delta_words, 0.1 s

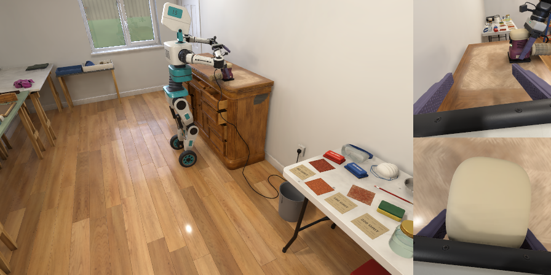R 168 692 2315, 34 93 14, 38 0 -92, 98. L 171 545 2697, 50 31 -81, -85 1 -52, 128. Base. Camera 1669, -2 52 86, 100 4 0

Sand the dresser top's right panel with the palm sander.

R left 11 down 19 away 15 tipnear 1 ccw 1 tipleft 2 close 10 L right 2 down 1 tipaway 0
